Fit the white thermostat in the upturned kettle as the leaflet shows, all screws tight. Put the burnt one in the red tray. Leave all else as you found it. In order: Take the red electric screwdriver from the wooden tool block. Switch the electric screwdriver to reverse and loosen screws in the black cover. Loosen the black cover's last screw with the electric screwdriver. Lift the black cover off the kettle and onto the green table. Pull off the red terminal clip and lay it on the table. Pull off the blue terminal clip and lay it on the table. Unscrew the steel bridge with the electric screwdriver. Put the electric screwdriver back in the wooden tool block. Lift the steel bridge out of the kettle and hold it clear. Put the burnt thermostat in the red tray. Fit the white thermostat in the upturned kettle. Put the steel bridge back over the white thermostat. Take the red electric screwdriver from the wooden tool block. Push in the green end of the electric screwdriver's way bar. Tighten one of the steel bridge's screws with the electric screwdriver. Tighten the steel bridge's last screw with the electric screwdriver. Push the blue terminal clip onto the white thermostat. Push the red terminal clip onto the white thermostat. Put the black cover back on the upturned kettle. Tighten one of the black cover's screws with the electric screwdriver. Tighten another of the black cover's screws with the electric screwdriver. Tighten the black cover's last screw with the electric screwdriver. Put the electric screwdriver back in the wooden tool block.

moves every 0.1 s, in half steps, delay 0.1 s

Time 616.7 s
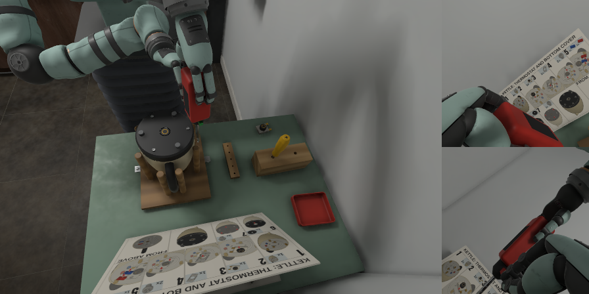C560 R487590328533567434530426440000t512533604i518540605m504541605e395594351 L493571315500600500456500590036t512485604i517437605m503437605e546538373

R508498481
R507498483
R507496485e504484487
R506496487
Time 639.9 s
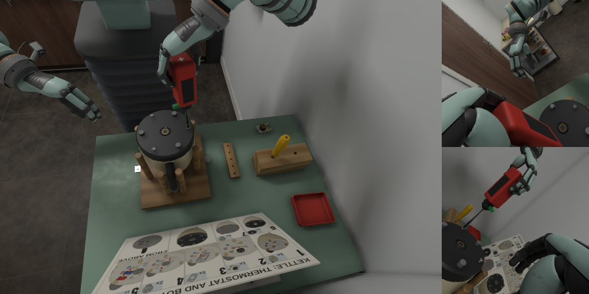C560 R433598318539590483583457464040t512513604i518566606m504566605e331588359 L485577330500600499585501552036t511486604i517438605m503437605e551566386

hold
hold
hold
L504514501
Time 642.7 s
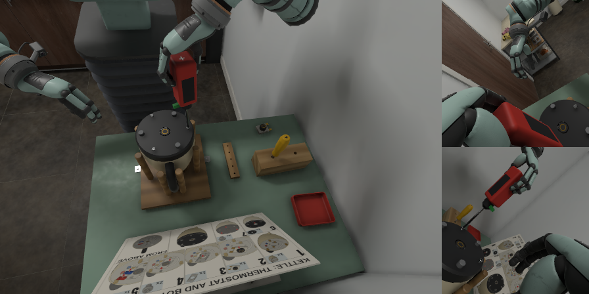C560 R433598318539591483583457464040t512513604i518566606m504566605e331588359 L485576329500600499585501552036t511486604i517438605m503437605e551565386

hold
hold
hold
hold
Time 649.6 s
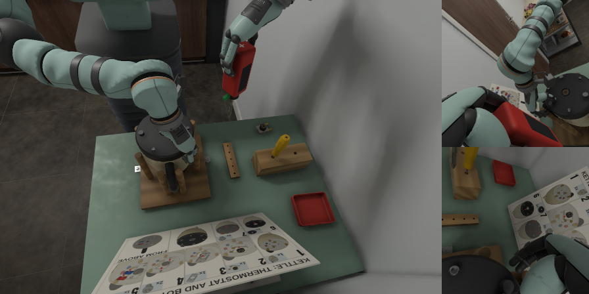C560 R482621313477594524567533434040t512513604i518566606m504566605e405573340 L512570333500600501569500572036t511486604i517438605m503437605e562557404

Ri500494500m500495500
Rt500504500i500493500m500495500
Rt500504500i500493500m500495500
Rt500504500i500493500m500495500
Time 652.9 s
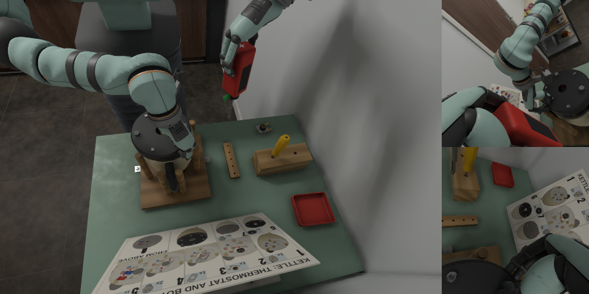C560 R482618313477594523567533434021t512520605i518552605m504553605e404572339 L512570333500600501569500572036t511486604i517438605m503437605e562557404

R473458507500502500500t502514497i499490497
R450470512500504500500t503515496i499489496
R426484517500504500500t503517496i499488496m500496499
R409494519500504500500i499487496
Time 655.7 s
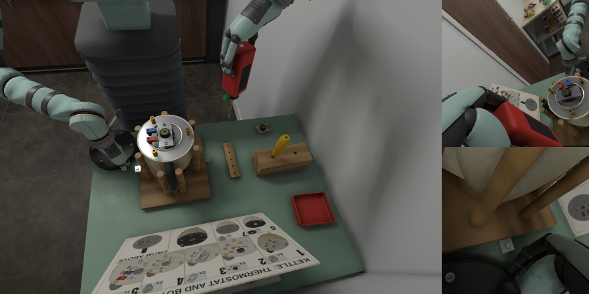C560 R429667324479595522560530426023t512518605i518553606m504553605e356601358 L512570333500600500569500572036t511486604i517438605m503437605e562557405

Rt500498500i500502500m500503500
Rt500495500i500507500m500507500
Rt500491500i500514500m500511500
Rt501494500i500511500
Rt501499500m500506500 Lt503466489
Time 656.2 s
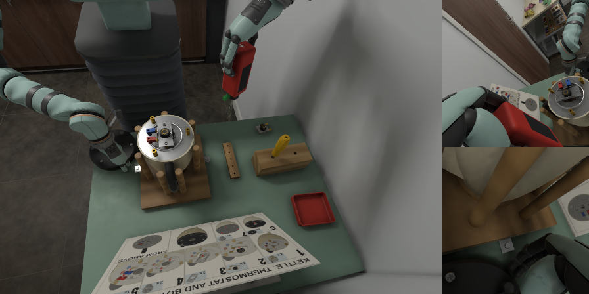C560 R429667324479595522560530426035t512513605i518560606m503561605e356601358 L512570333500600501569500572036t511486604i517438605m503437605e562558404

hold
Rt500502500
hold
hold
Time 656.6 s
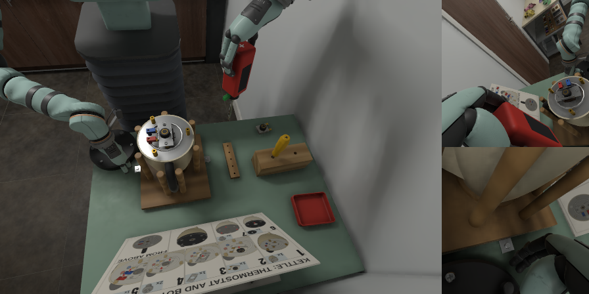C560 R429667324479595522560530426042t513512605i518566606m503567605e356601358 L512570333500600501569500572036t510486604i517438605m503437605e562557404

hold
hold
hold
R500498500
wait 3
R498482501
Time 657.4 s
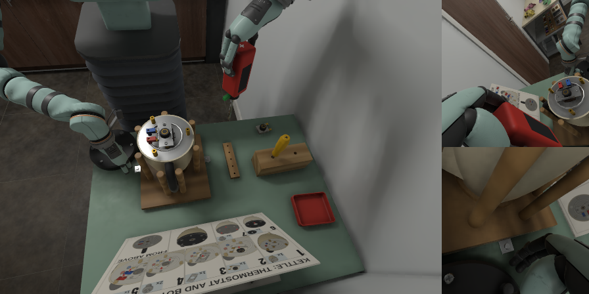C560 R429667324479595522560530426042t513512605i518566606m503567605e356601358 L512570333500600501569500572036t510486604i517438605m503437605e562557404

R498462501t500503500i500497500m500497500
R499440502495508496500t500509500i500491500m500492500
R501420502491516495500t500512500i500488500m500488500
R503408503488522492500t500505499i500496499m500499499
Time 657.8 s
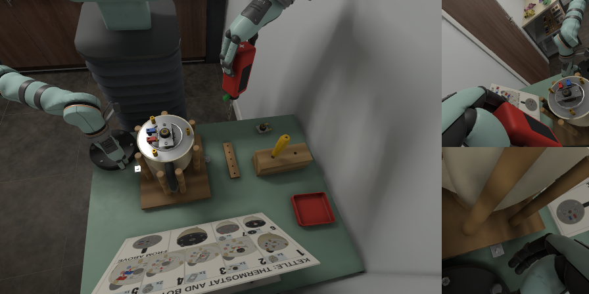C560 R430657324482596520558527423032t513517605i518561606m503562605e354600357 L512570333500600501569500572036t510486604i517438605m503437605e562558404

R503404503486528492500t500501500i500497500m500499500
R503402503486530492500t500503500i500497500m500497500
R505400504484530491500t500504499i500495499m500497500
R506400502483530493500t500501500i500498500m500499500
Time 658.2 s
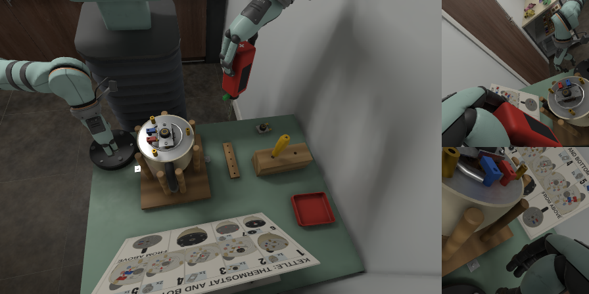C560 R431636324492599512542514410022t513522605i518555606m503557605e352600357 L512570333500600501569500572036t510486604i517438605m503437605e562558405

R508404502485528493500t500501500i500498500m500499500e534504491
R520418502485526493500t500506499i500496499m500498500
R536434498487522494500t500501500i500501500m500498500
R559460497t500503500i500499500
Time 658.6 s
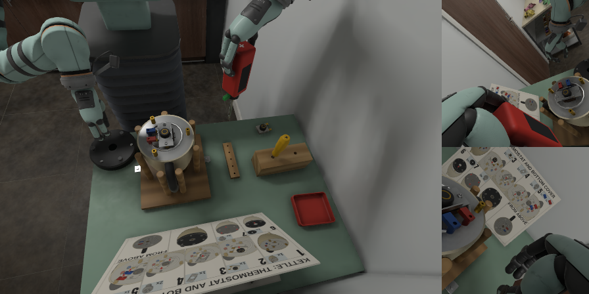C560 R435617323499600502523502403015t513526604i518551605m503556605e360601356 L512570333500600501569500572036t510486604i517438605m503437605e562558404

R579484494498504499500t500498501i500503501m500499500
R590496494i500501500e579478474
R590502494e566458459
R568516495e545462468
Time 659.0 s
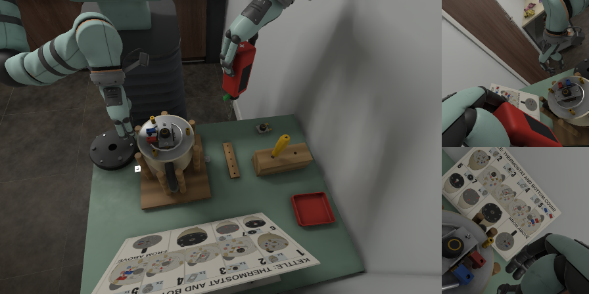C560 R453614321500600500519500402017t513525605i518554605m503554605e378600353 L512570333500600501569500572036t510486604i517438605m503437605e562557404

R542528498e525480485
R519520499
hold
hold
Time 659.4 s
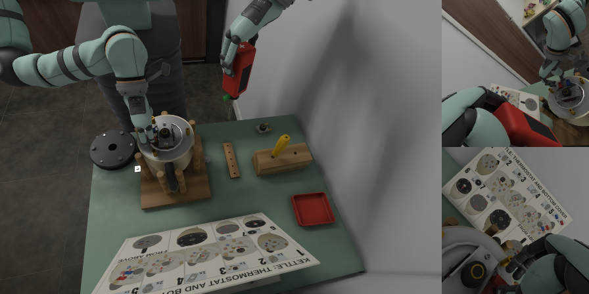C560 R462619320500600500519500402017t513525605i518554605m503554605e385595349 L512570333500600501569500572036t510486604i517438605m503437605e562557404

hold
R498506501
R498512501
R497514503
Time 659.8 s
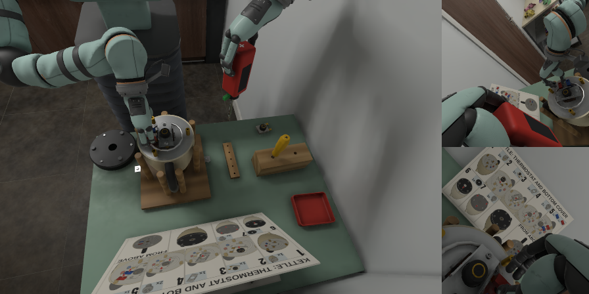C560 R462620320500600500519500402017t513525605i518554605m503554605e385595349 L512570333500600501569500572036t510486604i517438605m503437605e562557404

R495514503
R495508503500498500500
hold
hold
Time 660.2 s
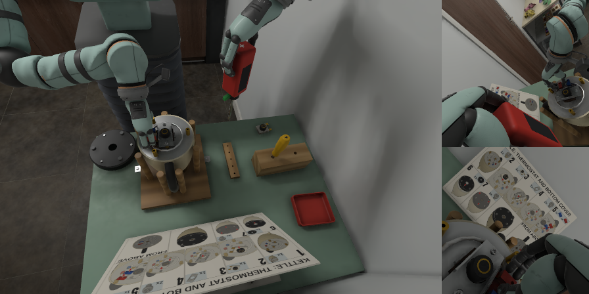C560 R462623320500600500520500402016t513526604i518554605m503554605e384595349 L512570333500600501569500572036t510486604i517438605m503437605e562557404

Rt500502500i500498500m500498500
Rt500505500i500496500m500495500
Ri500496500
Rt500505500i500495500m500495500
Rt500503499i500498499m500499499 Lt505466489
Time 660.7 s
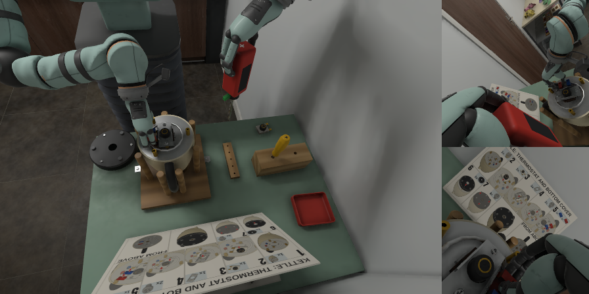C560 R462623321500600500520500402010t513529605i518551605m503551605e384595349 L512570333500600501569500572036t510486604i517438605m503437605e562557404

Rt501510496i500494497m500497498
Rt501517493i499490496m500495497
Rt502518493i499489496
Rm500494498
hold
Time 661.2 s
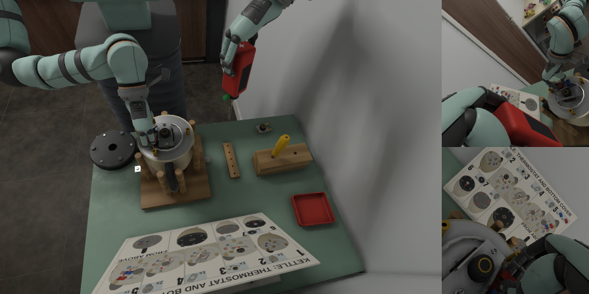C560 R462623321500600500520500402007t513531604i518550605m503550605e383595349 L512570333500600501569500572036t511486604i517438605m503437605e562557404

hold
R498496501500514500500
R498496499500528500500
R498494499498530499500
R498496501498530499500
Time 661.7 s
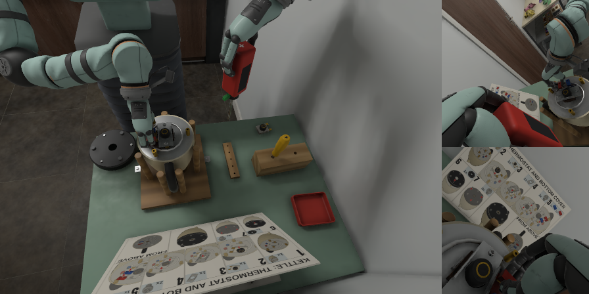C560 R462623320500600500507500400007t513530604i517550605m503550605e387597351 L512570333500600501569500572036t511486604i517438605m503437605e562557404

R498498501500530500500e533510522
R496496499500530500500
R496496499500528500500e529502515
R498496501500524500500e524494505
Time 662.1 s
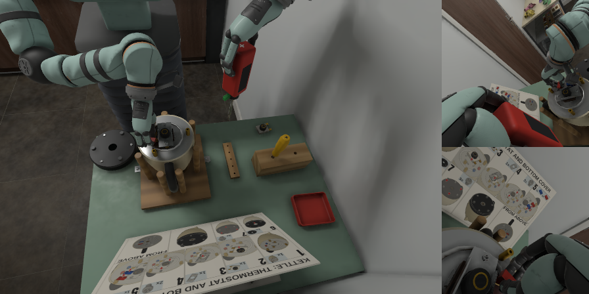C560 R462623320500600501484501401007t513530604i517550605m503550605e394600357 L512570333500600501569500572036t511486604i517438605m503437605e562557404

R498492501498514499500
R498490501e504492493
Re501492490
hold
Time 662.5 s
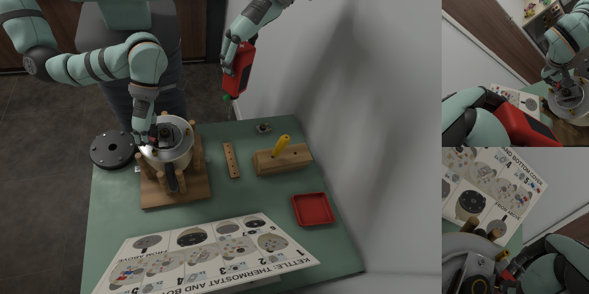C560 R462622320501600500475500403007t513530604i517550605m503550605e397599357 L512570333500600500569500572036t511486604i517438605m503437605e562557404

R498496501500500500500
hold
R497494503t501516494
R497486503t500514495i500491497m501495498e504496495
R494474500t500513495i500492497m501496498e499492489
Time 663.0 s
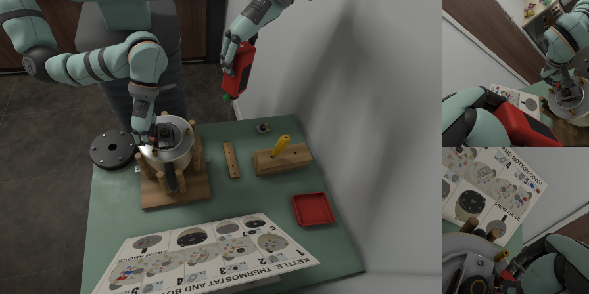C560 R462621320500600500475500403007t513530604i517550605m503550605e397599357 L512570333500600501569500572036t511486604i517438605m503437605e562557404

R471466491500490500500t500512496i500493498e475490478
R446466484499480502500t500511496e443492468
R422478474501474502500e410486458
R407490468501468502500t501510497i499493498
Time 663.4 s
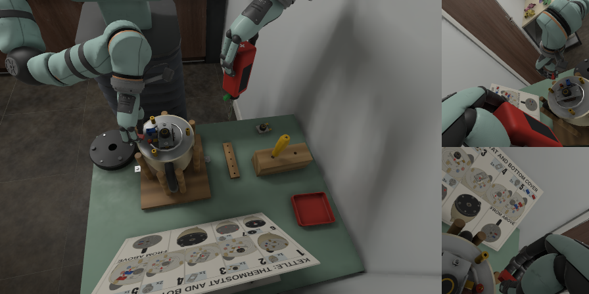C560 R454615317500600500485500401007t513530604i518550605m504551605e390597353 L512570333500600500569500572036t511486604i517438605m503437605e562557404

R403496467501466502500i499494498m500496498
R405500467501466502500e381476485
R415508470501466502500e392478499
R428522474501470502500t501510497
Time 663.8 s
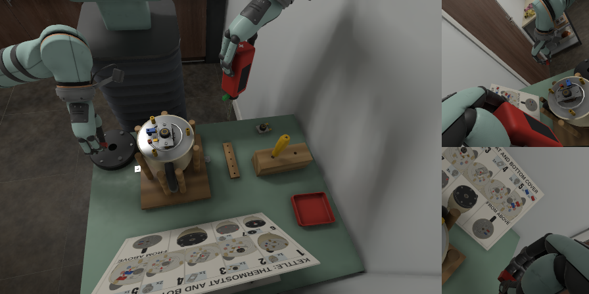C560 R433615309498600500511500401008t513530604i518550605m504550605e364592346 L512570333500600500569500572036t511486604i517438605m503437605e562557404

R447548482502482501500
R466570490500494500500
R479586494
R489592497
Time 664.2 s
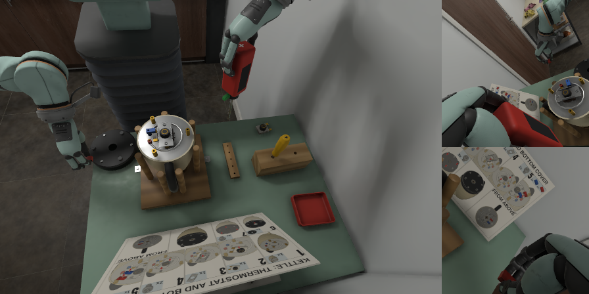C560 R423628305497600500523501403008t513530604i517550605m504550605e349591350 L512570333500600500569500572036t511486604i517438605m503437605e562558405

R490596499e498518520
R489596501
R489596501
R490596499
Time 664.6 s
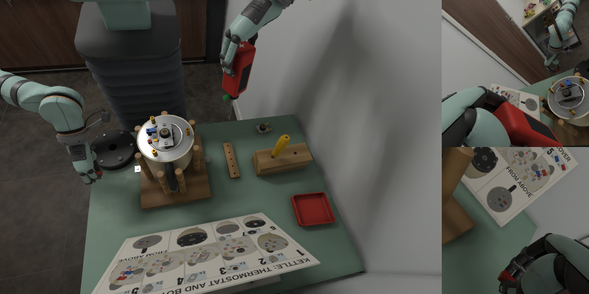C560 R421650304497600501523501403008t513530604i517550605m504550605e348596355 L512570333500600500569500572036t511486604i517438605m503437605e562557405

R490590499
R492576500e519514506
R496552501
R498528501t501507497i500496498m500498499
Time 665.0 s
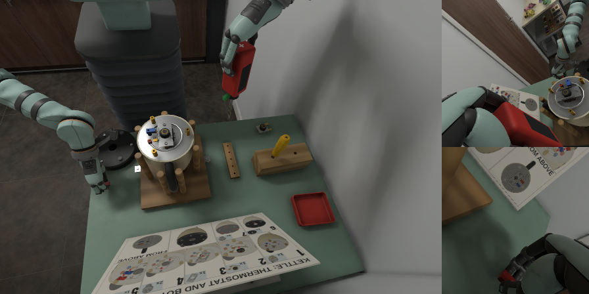C560 R420669304497600500523501403008t513530604i517550605m504550605e352600358 L512570333500600500569500572036t511486604i517438605m503437605e562558404

R499510502t500503500i500499500m500499500 Lt503466489m501514495
Rt500499500i500501500m500501500
Rt500499500m500501500
Rt500498500i500502500m500502500
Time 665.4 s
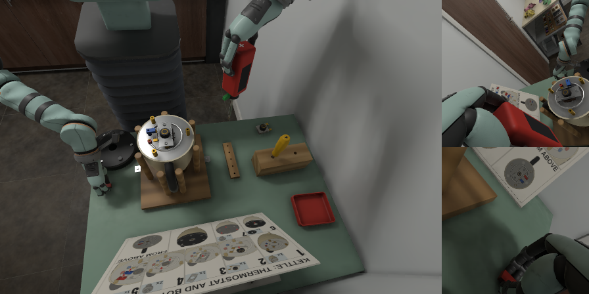C560 R420672304497600500522501403010t513528605i518551605m504551605e353601358 L512569333500600500569500572036t510486604i518438605m504437605e562557405

Rt500498500i500503500m500503500
Rt500494500i500506500m500505500
Rt500493500i500506500m500503500
Rt500493500i500506500
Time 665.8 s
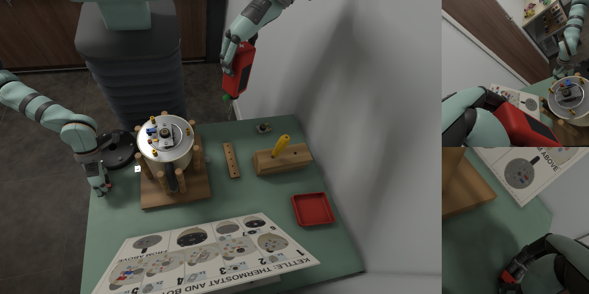C560 R420672304497600500522501403016t513526604i518554605m504555605e353601358 L512570333500600501569500572036t510486604i518438605m504437605e562558404

Rt500495500
Ri500503501
hold
Rt500501500i500502500
Rt501506499i500499500m500499500
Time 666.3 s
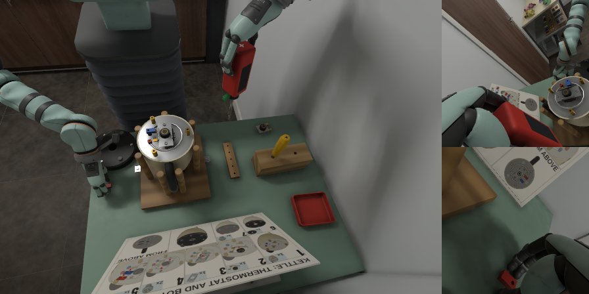C560 R420672304497600500522501403024t512520604i517557605m504556605e353601358 L512570333500600500569500572036t510486604i518438605m504437605e562558404

Rt501511498i500496499m500498499
R498494501t501508498i500497499
R499472502t500508498i500495499m500497499
R499446504t500505499
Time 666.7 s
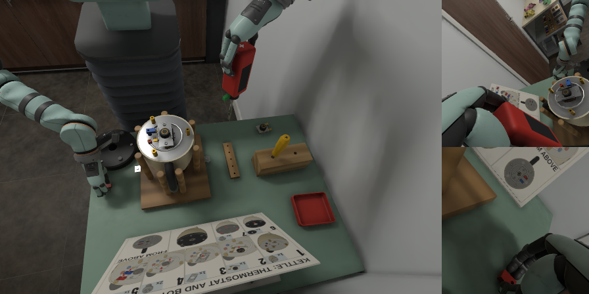C560 R420671304497600500522501403013t514529603i517554604m504554604e353601358 L512570333500600501569500572036t510486604i518438605m504437605e562558404

R503424505i500497500m500498500
R505406506501502498500t499492502i500503501m500503501e481478486
R507400506t500496502i500501501m500501501e484476483 Lt505466489m499514495
R507400506501502498500t499493502i500502501m500502501e491480483
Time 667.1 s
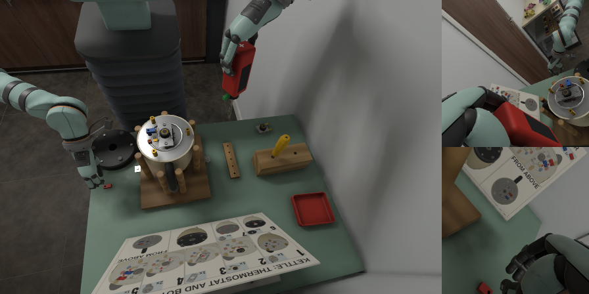C560 R421653304498600500521501402012t513529603i517553605m504553604e349598357 L512569333500600500569500572036t510486604i518438605m504437605e562557405

R508398507t500497501e495482482
R508398507499502498500e500480479
R508398507
R510402509
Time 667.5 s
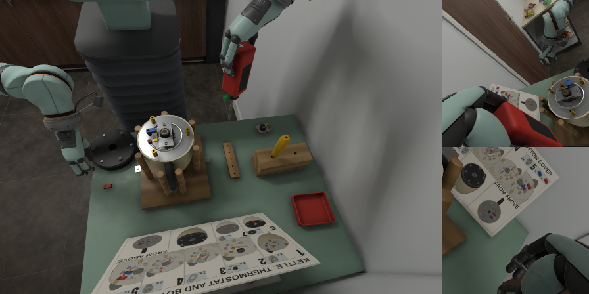C560 R423631306500600499520500402017t513525604i517554605m504554605e347593353 L512570333500600501569500572036t511486604i517438605m503437605e562557405

R521414515500502500500
R535434523
R555460533
R571482542e571510486
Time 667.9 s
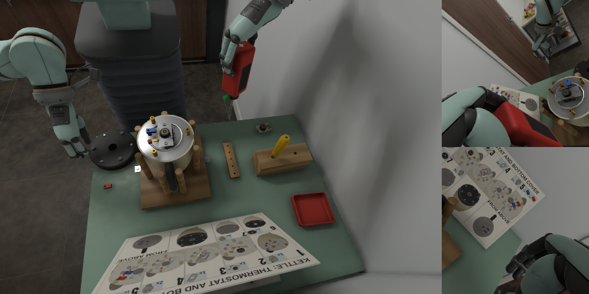C560 R429615309500600499519499402017t513525604i517554605m504554605e352591349 L512570333500600501569500572036t511486604i517438605m503437605e562557405

R579494549
R583498550
R584500553
R579504551501500498500
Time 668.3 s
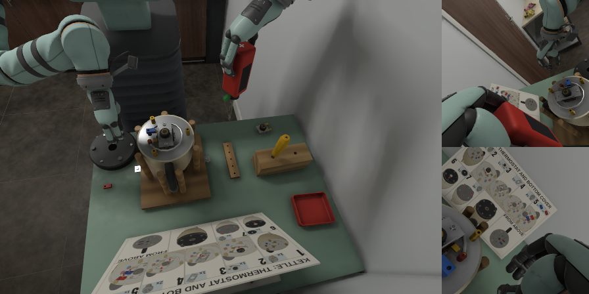C560 R447614320500600500519500402017t513525604i517554605m504554605e370594348 L512570333500600501569500572036t511486604i517438605m503437605e562557404

R561516539e556504508
R540526527e530498503
R517518513
Lt503466489
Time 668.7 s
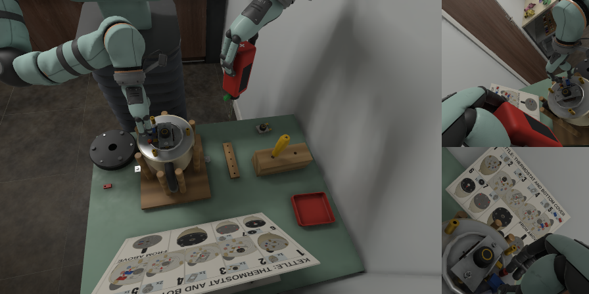C560 R460619327500600500519500402017t513525604i517554605m504554605e383596350 L512570333500600501569500572036t511486604i517438605m503437605e562557404

hold
hold
R498504501
R498512501500502500500
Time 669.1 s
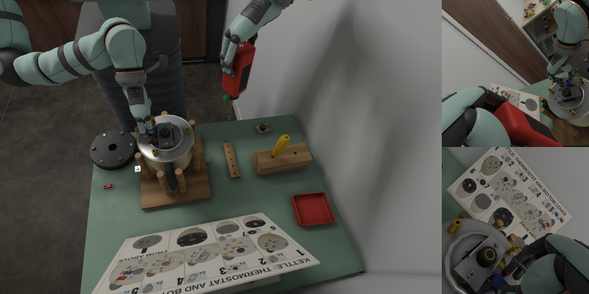C560 R460619327500600500519500402017t513525604i517554605m504554605e383596350 L512570333500600501569500572036t511486604i517438605m503437605e562557404

R497514503
R497514503
R498508501
hold
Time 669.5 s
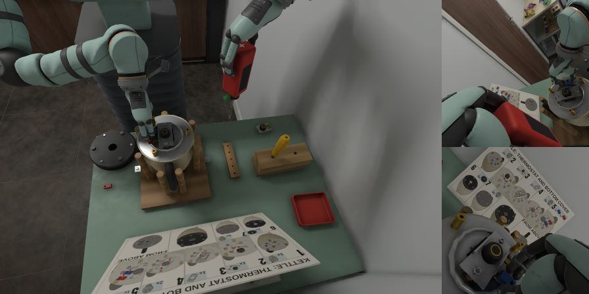C560 R460623327500600500519500402017t513525604i517554605m504554605e383597351 L512570333500600501569500572036t511486604i517438605m503437605e562557404

hold
Rt500503500i500498500m500497500
Rt500505500i500495500m500495500
Lt502466489m501513496
Rt500505500i500495500m500495500
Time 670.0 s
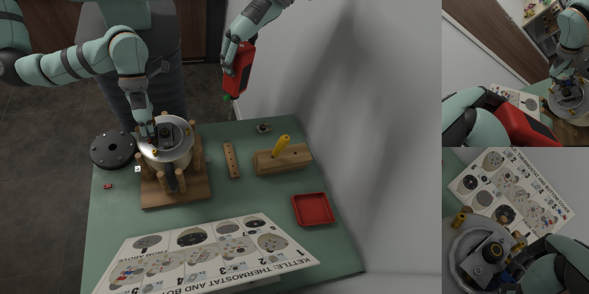C560 R460623327500600500519500402011t513528605i517551605m504551605e383597351 L512570333500600501569500572036t511486604i517438605m503437605e562557404

Rt500501500i500498500m500499500
Rt501507498i500496499m500498499
Rt501514494i500491496m500496497
Rt502519492i499488495m500494497
hold
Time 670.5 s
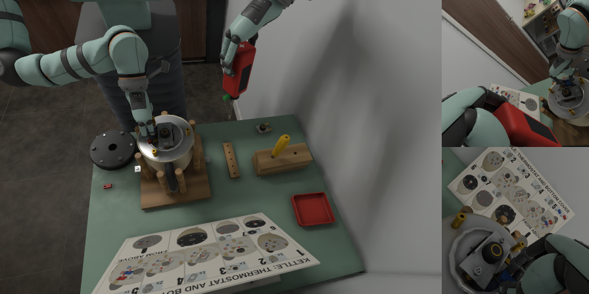C560 R460623327500600500519500402008t513529604i518549605m503550605e383597351 L512570333500600501569500572036t509486604i517438605m504437605e562557404

Rt502518493m500493497
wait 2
R498496501500514500500
R496496501500528500500
R496496501500530500500
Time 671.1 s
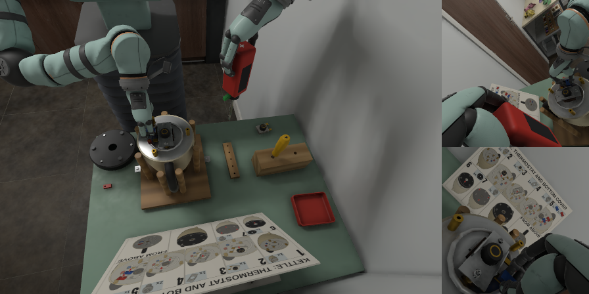C560 R460623327500600500511500401007t513530604i517549605m503549605e384598352 L512570333500600501569500572036t509486604i517438605m504437605e562557404

R498496501500530500500
R498496501500532500500 Lt505466489
R498498501498530499500e535510529
R498496501498528501500e528502517
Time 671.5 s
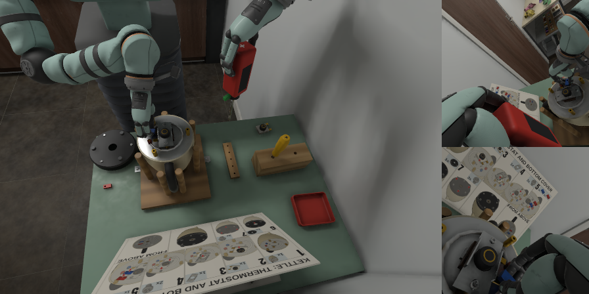C560 R460623327500600501487501401007t513530604i517549605m503549605e392602360 L512570333500600501569500572036t510486604i517438605m504437605e562557404

R496494501499524502500
R498492501500514500500e515498505
R498492501e503492490
R498492501e500494492
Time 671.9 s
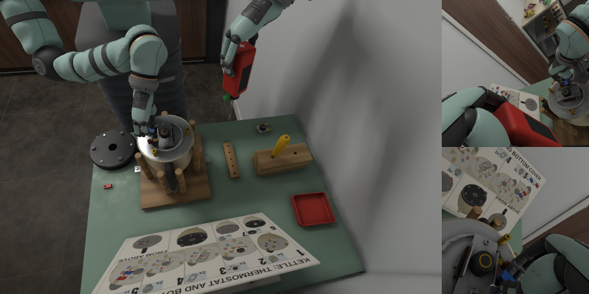C560 R460622327500600501473501404007t513530604i517549605m503549605e397603363 L512570333500600501569500572036t510486604i517438605m504437605e562557404

hold
hold
Rt501518493i500488495m501495498
R498496501t500517494i500489496
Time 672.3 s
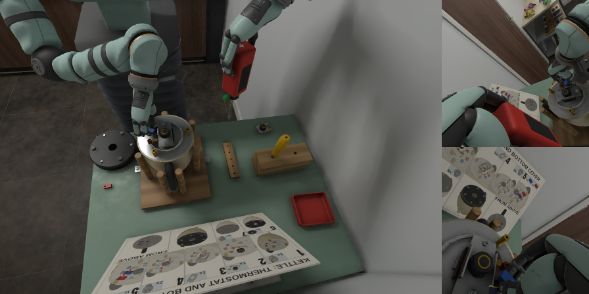C560 R460622326500600500473500404007t513530604i517549605m503549605e397602362 L512570333500600501569500572036t510486604i517438605m504437605e562557404

R498486501t500515494i500490496
R494476500t500514496i500491497m500496499e503496497
R479468487498494499500t501513496i500492497e482490476
R461464470498486499500t501512496e458484458
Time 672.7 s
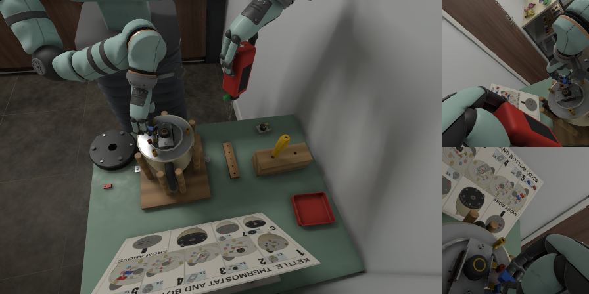C560 R459618326500600500474500403007t512530604i517549605m504550605e397602362 L512570333500600500569500572036t510486604i517438605m504437605e562557404

R443476454500478500500i500493497m500495498e423472435
R429490443502472499500t501511496
R423496437502472499500i500493498
R425496438501472498500
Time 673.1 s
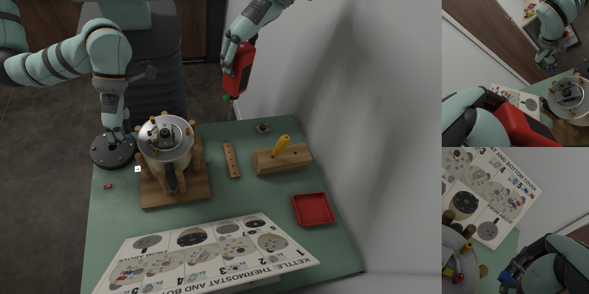C560 R447615315501600500492500400008t512529604i518549605m503550606e381596349 L512570333500600501569500572036t510486604i517438605m504437605e562558404

R427496438501470498500e402464479 Lt506466489
R430500441500472500500t501510497
R438516450500476500500
R449534460501482498500
